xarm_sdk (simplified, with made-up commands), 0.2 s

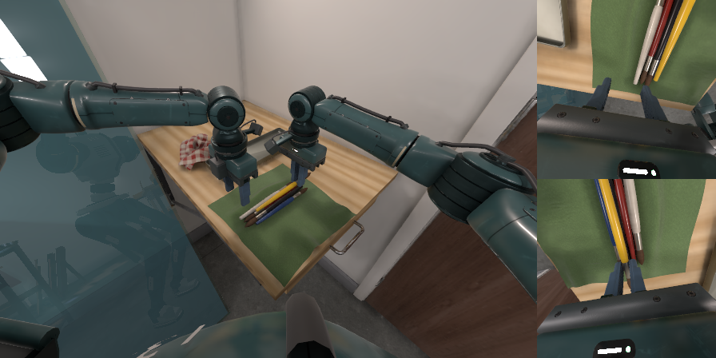R 543 -9 868, 0 0 -100, 63 77 0, 12. L 449 134 890, 0 0 -100, -64 -77 0, 52. Base. Head 8 42. Camera 112 11 1250, 74 10 -67, 14 -99 0
right.set_servo_cartesian([542.6, -9.5, 868.4, -179.7, 0.1, 140.6])
right.set_gripper_position(95)
left.set_servo_cartesian([449.3, 134.4, 890.3, 179.9, 0.1, -40.1])
left.set_gripper_position(405)
base.move(0.0, 0.0, 0.0)
head.move(7.9, 41.9)

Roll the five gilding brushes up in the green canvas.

right.set_servo_cartesian([528.7, 10.8, 863.4, -179.5, -0.1, 140.7])
right.set_gripper_position(68)
left.set_servo_cartesian([447.1, 157.3, 891.3, 180.3, 0.5, -40.1])
left.set_gripper_position(382)
